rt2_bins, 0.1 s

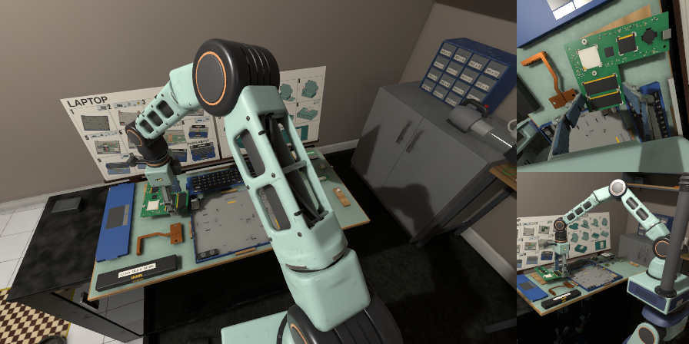R 516 279 68, 1 0 -100, 100 -8 1, 85. Base. Camera -2 117 685, 67 -16 -72, -23 -97 0

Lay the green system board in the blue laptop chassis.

0 119 117 129 128 128 103 116 128 128 128
